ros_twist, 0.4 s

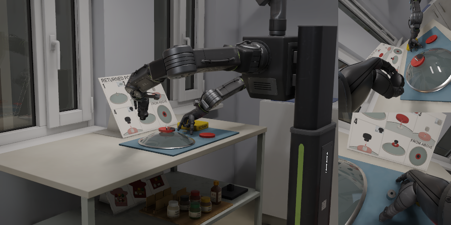R 510 -40 23, 12 36 -93, 96 -29 1, 60, tips 13 -10 103, 13 88 104, 5 37 62, -8 34 55, -18 33 50. L 476 292 156, 24 -24 -94, -46 82 -33, 34, tips 13 -17 104, 18 -63 106, 4 -64 105, -10 -58 103, -23 -59 92. Base. Camera -732 1701 494, 60 -78 -18, -79 -61 0

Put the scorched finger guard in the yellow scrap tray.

right_twist: {linear: {x: 0.000, y: 0.005, z: 0.035}, angular: {x: 0.00, y: 0.00, z: 0.02}}
right_gripper: {position: 0.059}
right_thumb: {thumb_x: 0.000, thumb_y: 0.000, thumb_z: 0.000}
right_index: {index_x: 0.000, index_y: 0.000, index_z: 0.000}
right_middle: {middle_x: 0.000, middle_y: 0.000, middle_z: 0.000}
right_ring: {ring_x: 0.000, ring_y: 0.000, ring_z: 0.000}
right_little: {little_x: 0.000, little_y: 0.000, little_z: 0.000}
left_twist: {linear: {x: 0.000, y: 0.000, z: 0.000}, angular: {x: 0.00, y: 0.00, z: 0.00}}
left_gripper: {position: 0.019}
left_thumb: {thumb_x: 0.000, thumb_y: 0.000, thumb_z: 0.000}
left_index: {index_x: 0.000, index_y: 0.000, index_z: 0.000}
left_middle: {middle_x: 0.000, middle_y: 0.000, middle_z: 0.000}
left_ring: {ring_x: 0.000, ring_y: 0.000, ring_z: 0.000}
left_little: {little_x: 0.000, little_y: 0.000, little_z: 0.000}
cmd_vel: {linear: {x: 0.000, y: 0.000}, angular: {z: 0.000}}
